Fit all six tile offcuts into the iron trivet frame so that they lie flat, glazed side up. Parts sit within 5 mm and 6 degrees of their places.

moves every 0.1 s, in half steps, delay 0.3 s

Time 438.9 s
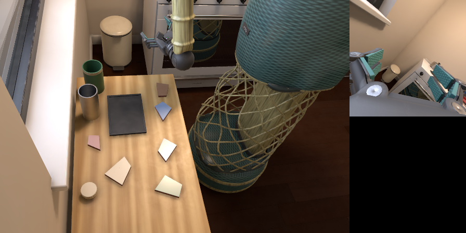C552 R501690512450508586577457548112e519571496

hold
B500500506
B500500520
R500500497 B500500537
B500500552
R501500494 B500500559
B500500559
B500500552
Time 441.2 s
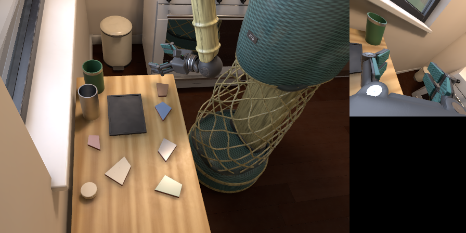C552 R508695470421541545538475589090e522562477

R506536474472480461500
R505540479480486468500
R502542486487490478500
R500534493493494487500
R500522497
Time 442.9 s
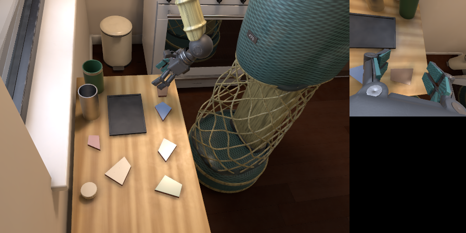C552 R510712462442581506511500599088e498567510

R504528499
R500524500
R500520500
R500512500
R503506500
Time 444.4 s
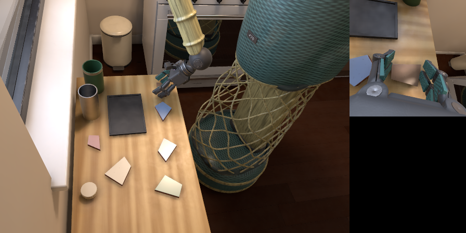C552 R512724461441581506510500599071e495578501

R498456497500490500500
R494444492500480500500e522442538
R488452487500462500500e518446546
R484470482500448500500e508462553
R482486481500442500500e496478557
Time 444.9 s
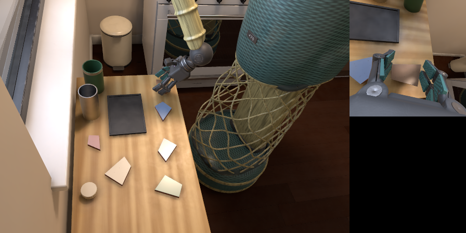C552 R511718460441581503505499600071e496573505

R482494481500438500500e490488561
R484498482500438500500e487492564
R486500480499438498500e487496568
R483500480499438498500e487498571
R484500482500438500500e487502571
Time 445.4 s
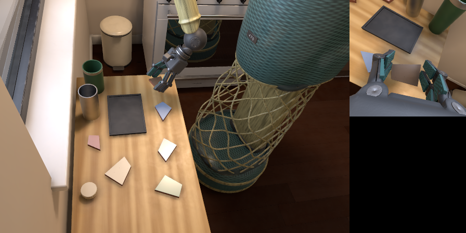C552 R507712455446580475456499590071e498564518

R486500483500438500500e488504570
R487500482499438498500e489506564
R484500482499438498500e489508560
R486500483500438500500e488514555
R487500485500440500500
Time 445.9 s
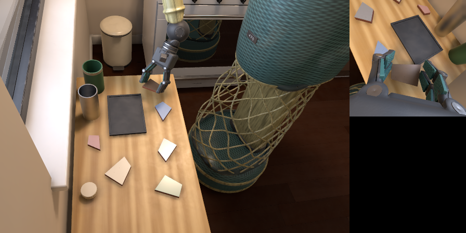C552 R503712450469581449414499551071e495563536

R487500485500440500500
R487500485502438499500
R485500486502438499500
R486500488500438500500
R486500488499440498500
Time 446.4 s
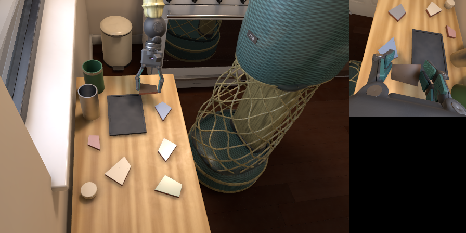C552 R499712446502581441400499496071e491567549

R486500488499440498500
R486500488500440500500e473552500
R487500489500438500500
R486502490500438500500
R486502490500440500500
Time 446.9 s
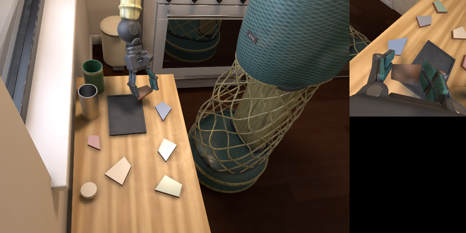C552 R496712443535581452419500441071e485578555

R486500490500440500500
R486502490501442502500
R486508490501446502500e489532444
R490520493502458499500
R495528496502472499500
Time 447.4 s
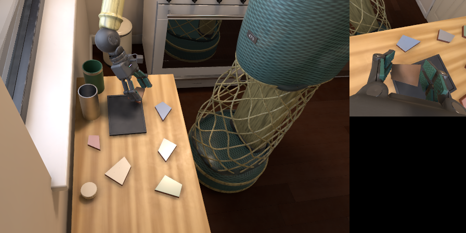C552 R491712441555580478464499407071e480590547

R497526500500486500500
R502518499
R502510499
R499504498500500503500
hold
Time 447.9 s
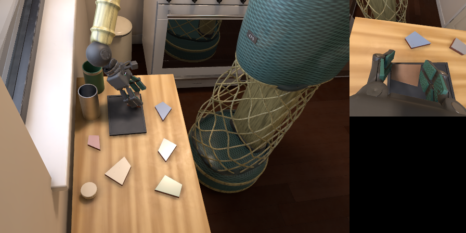C552 R489717439560580495492500400071e477598535

R500498500500500500500
hold
hold
hold
R501502502500498500500
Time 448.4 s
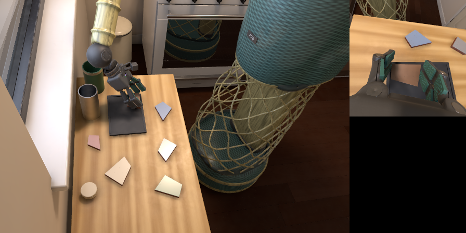C552 R489718439559581495492500400071e477598535

R501506504
R501508504500498500500
R500508503500498500500
R500506500
R502506499
R503506500
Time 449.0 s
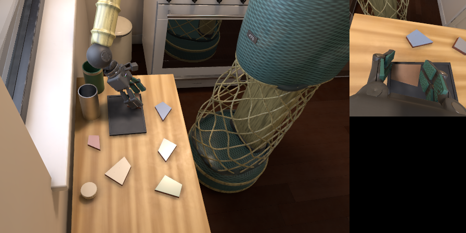C552 R489720440559581496493500400071e477599535

R505504507
R505502507
hold
hold
R500498500500500500500
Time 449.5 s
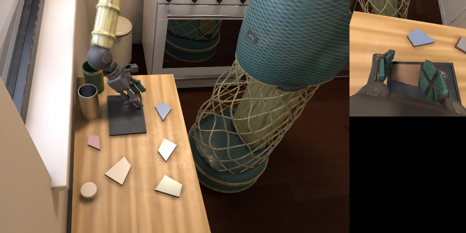C552 R489721440559581496494500400071e477600534

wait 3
R500500500500500500510
R500500500500500500508
hold
R502500499
hold
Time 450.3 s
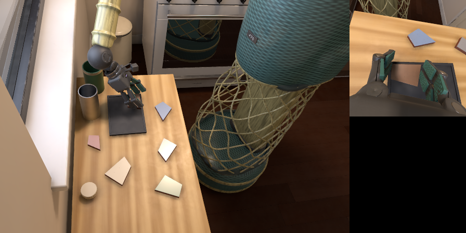C552 R489721441559581496494499400075e477600535

R503492500
R503480500
R508462484502502499500
R515446462502504496497
R528452429501506492500e507494465
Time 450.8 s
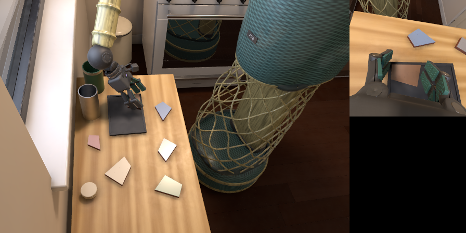C552 R490721441559581496494499400080e477599535

R540470398499510488500e503518442
R546488379498512487500e503532424
R547494373497512485497e505538418
R550498374497514485500e507546417
R550498374497514485500e509548420
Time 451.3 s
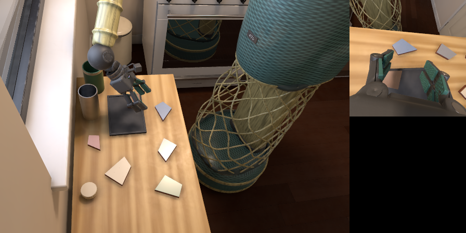C552 R495710427563578494489500401077e479597527

R548500375497514485500e512552420
R548502375495514486500e516552420
R548502375495514486500e520554422
R548500375495514486500e525554421
R548504377493514487500e529554423
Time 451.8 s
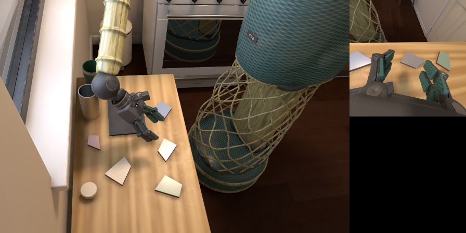C552 R508709393571568485478501402074e481608504

R547510383495514489500e531556426
R536522406496510491500e529558440
R525534435495508493500e520556456
R514536465497506495500
R505526487
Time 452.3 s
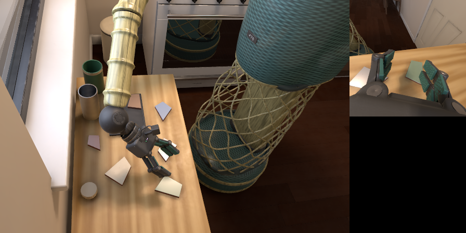C552 R520710360577559474468501405074e489622482

R500514497
hold
hold
hold
hold
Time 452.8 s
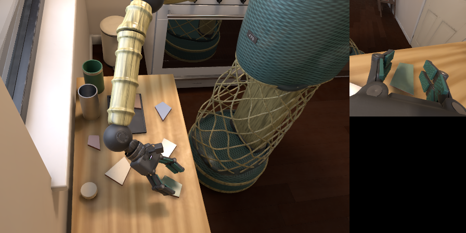C552 R524717351578555471464501407074e492632475

R500502500
hold
hold
hold
R500508500
R497516500500500503500
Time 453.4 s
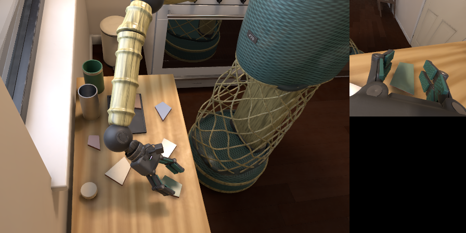C552 R524717351578555470464500407074e492632476

R497520500
R499518498
R502512499
R500506500
hold
R500502500500500500470
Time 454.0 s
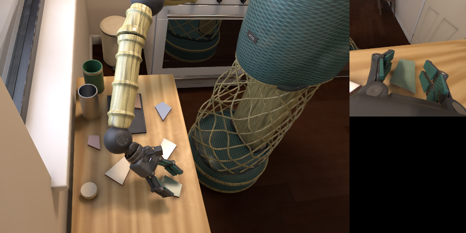C552 R523721351577556470464500407074e492634475

hold
hold
hold
hold
hold
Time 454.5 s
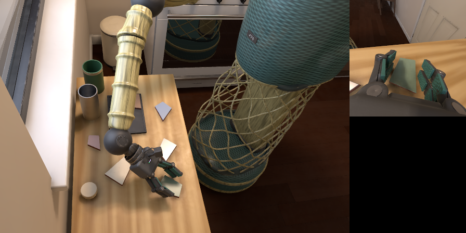C552 R523722351577556470464500407056e493635474

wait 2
R500488500
R500472503500502500500
R494454512500510500500
R486442525500522500500
R474450546500538500500e451438596
R464468563499552498500e445440623
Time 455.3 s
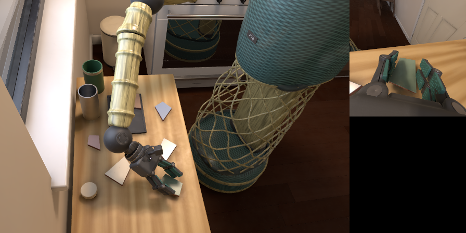C552 R523718351577556469463500407056e492633475

R458486572499560498500e450450626
R458494572499560498500
R461498570502560499500
R460500571502560499500
R460500571500560500500
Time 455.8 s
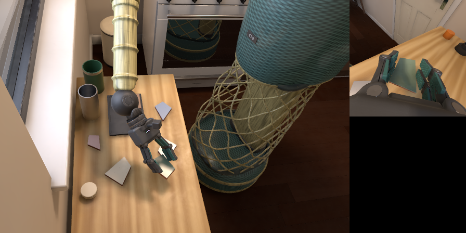C552 R515710365556556439427500432056e481617501

R460500571500562500500
R458500569500562500500
R460500568500562500500e490508566
R460500568500560500500e494510551
R460502568500560500500e495518541
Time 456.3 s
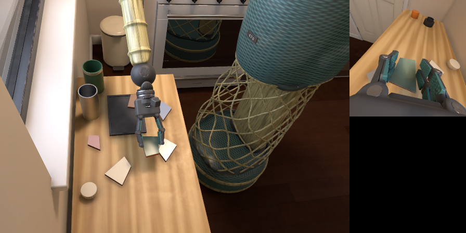C552 R504710384515556418402501483056e474612528

R460502568500562500500e493522535
R460500568501562502500e496522518
R459500566501562502500e498518504
R460500565500562500500
R460502565500564500500
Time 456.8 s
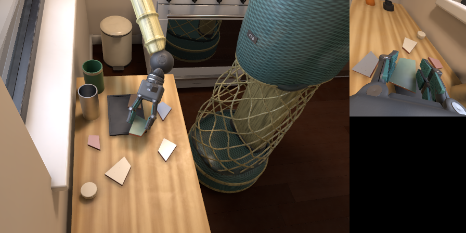C552 R493710403469556423408501539056e472616543

R459500566501564502500
R460500565501562502500
R460502565501562502500
R462504564501560502500
R463506558500556500500
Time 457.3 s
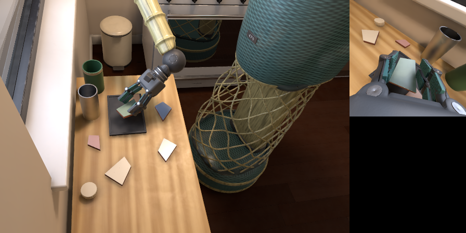C552 R482710422432556453444501583056e471621544

R471518545500546500500
R481528528501532502500
R491526511501516502500
R497520500
R500510497
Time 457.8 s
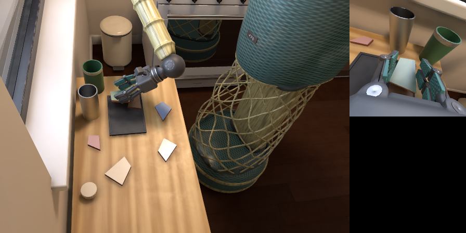C552 R473712438418557490489501599056e471627541

R499504498
hold
hold
hold
hold
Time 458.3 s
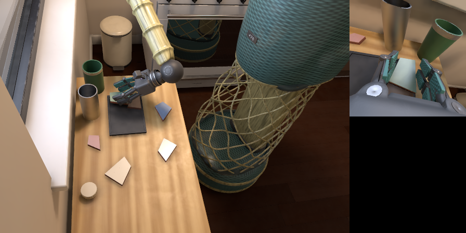C552 R472716439418556494493501600056e471630539

hold
R500502500500502500500
R500504503
R500508503500502500500
R501508502
R500510500
R500510500
R500510500
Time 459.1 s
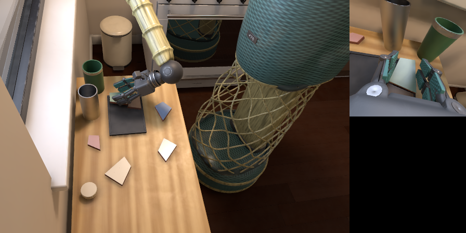C552 R471717439418557495494501600056e470631539

R502508499
R500508500
R497508502
R500500500500500500500
hold
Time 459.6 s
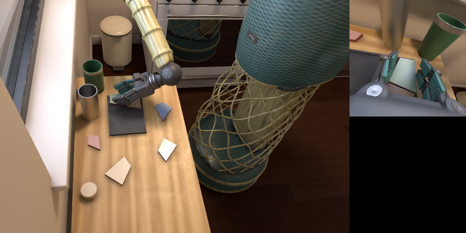C552 R471719439418556495495500600056e470633538

hold
hold
hold
hold
R500498497
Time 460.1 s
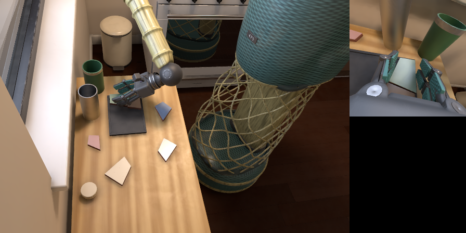C552 R471719439418556496495500600056e470632538

R500498493
R500500490500498500500
R501504494
R500506500
R498504504
R497502502
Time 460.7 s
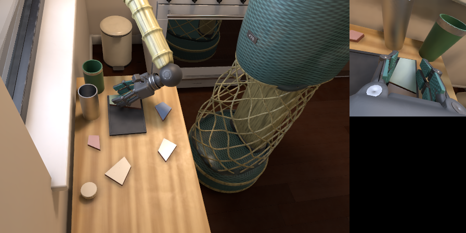C552 R471720438418556495494500600056e471632537

hold
hold
R498500501500502500510
R498500501500502500508
hold
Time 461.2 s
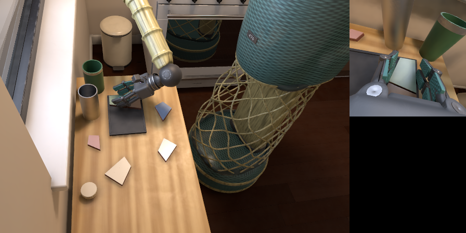C552 R471720438418556494493500600056e470633538

hold
R502494499
R500484500
R505470494500496500500
R518456480500488500500
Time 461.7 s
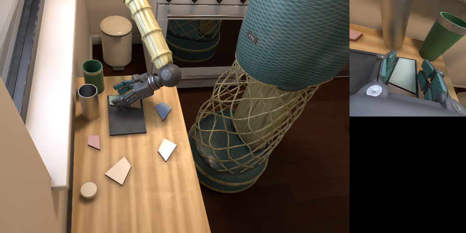C552 R471720439418556495494500600064e470633538

R537454459500476500500
R558466437500462500500
R573484420500454497503
R579494414500450497500
R580498413500448500504
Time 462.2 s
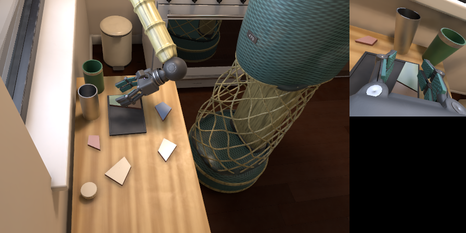C552 R476711432419556484481500598064e471627537

R582500412500446500500
R582500412500446497500
R582500412500446497500
R580502416500448497500
R575508419500450497500
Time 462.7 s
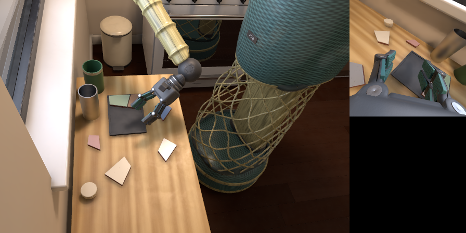C552 R498710409435557450439500579068e473623527

R562518431499458498500e507502465
R545530453500470500500e507516468
R527534473500482500500e502522482
R511528487
R502516496
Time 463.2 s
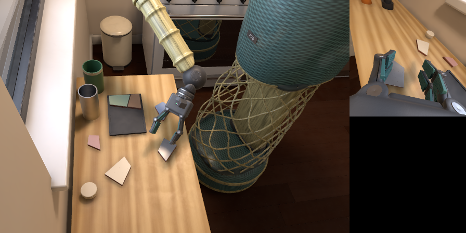C552 R517712389462558428412500547068e475621517

R500508500
hold
hold
hold
hold
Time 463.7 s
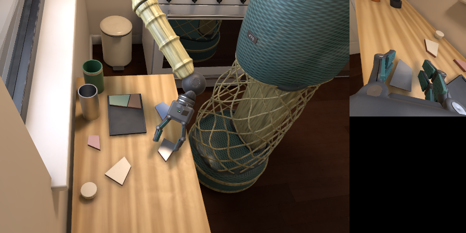C552 R519717387466558426409500542068e475626513

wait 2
R503510500502498499500
R504518499
R504520499
R503516500
R503512500
hold
R500502500
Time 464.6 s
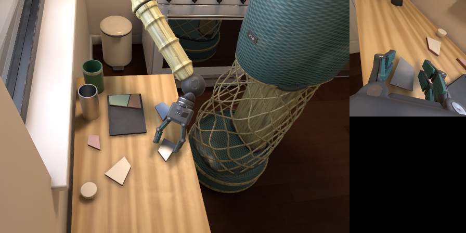C552 R520720387467559426409500541068e475628513

R500500500500500500471
hold
hold
hold
hold
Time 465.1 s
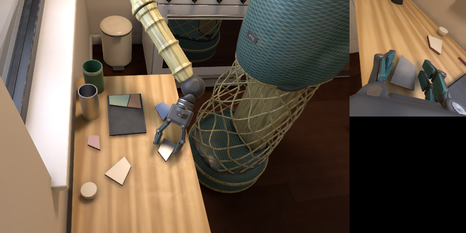C552 R520722387467559426409500541068e475629513

hold
R502488499
R498474501
R487454509500510500500
R472444520500522500500
R450452536500540500500
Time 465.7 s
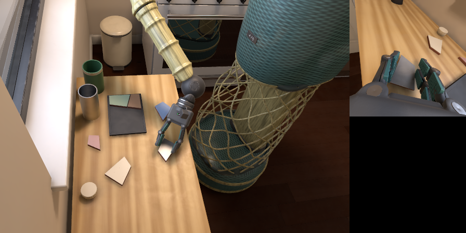C552 R520721387467559426409500541051e475629513

R433470550500554500500
R423486557500562500500e498500504
R421496559500564500500e501508494
R425502556501562502500
R431508554501558502500
